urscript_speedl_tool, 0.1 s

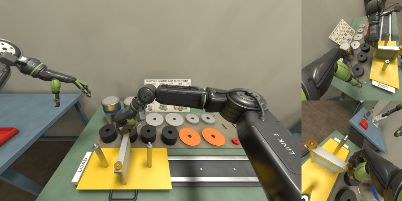R -116 389 310, -1 100 -2, -100 -1 0, 17, tips 7 25 124, 24 68 126, 6 44 70, -10 42 62, -22 41 56. L -333 244 363, 15 97 -19, -77 0 -64, 96, tips 15 12 123, 21 -106 124, 4 -106 125, -13 -107 122, -28 -104 102. Base. Head 0 34. Camera 617, 0 57 82, 100 0 0

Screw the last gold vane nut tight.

speedl(in_tool([0.000, 0.000, 0.000, 0.00, 0.00, 0.00]), a=5) # right
rq_move(243) # right
set_thumb([0.014, 0.018, -0.009]) # right
set_index([-0.014, -0.022, -0.009]) # right
set_middle([0.000, 0.000, 0.000]) # right
set_ring([0.000, 0.000, 0.000]) # right
set_little([0.000, 0.000, 0.000]) # right
speedl(in_tool([0.000, 0.000, 0.000, 0.00, 0.00, 0.00]), a=5) # left
rq_move(0) # left
set_thumb([0.000, 0.000, 0.000]) # left
set_index([0.000, 0.000, 0.000]) # left
set_middle([0.000, 0.000, 0.000]) # left
set_ring([0.000, 0.000, 0.000]) # left
set_little([0.000, 0.000, 0.000]) # left
set_base([0.000, 0.000, 0.00])
set_head([0.00, 0.00])
